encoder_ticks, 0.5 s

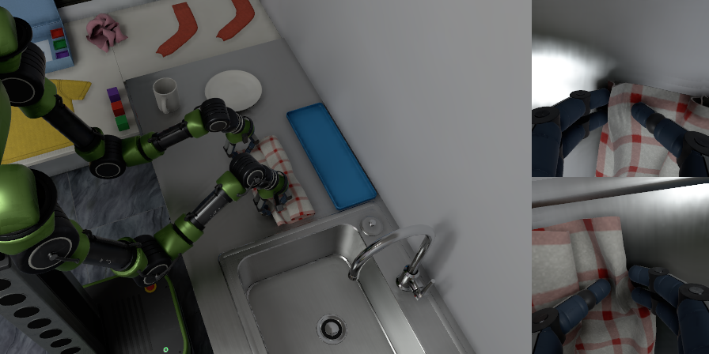R joints -20 19 93 -14 -74 -160, 612 -55 17, 0 0 -100, -100 1 0, 18, tips 0 -18 145, 12 16 147, -12 18 146. L joints -8 12 103 -10 -75 -166, 588 167 17, 1 0 -100, 99 12 1, 20, tips 0 19 145, 12 -18 147, -12 -18 147. Torso joints 660. Base. Camera 335 -793 1334, 18 53 -83, 94 -34 -1
1821,2263,3104,1893,1205,223,18,0,-18,145,12,16,147,-12,18,146,1955,2181,3219,1933,1190,163,20,0,19,145,12,-18,147,-12,-18,147,660,0,0,2048

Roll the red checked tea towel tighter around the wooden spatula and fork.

1823,2271,3088,1892,1213,222,1,0,-9,146,12,5,146,-12,10,146,1956,2190,3203,1933,1196,163,5,0,12,146,12,-8,147,-12,-9,147,659,0,0,2048
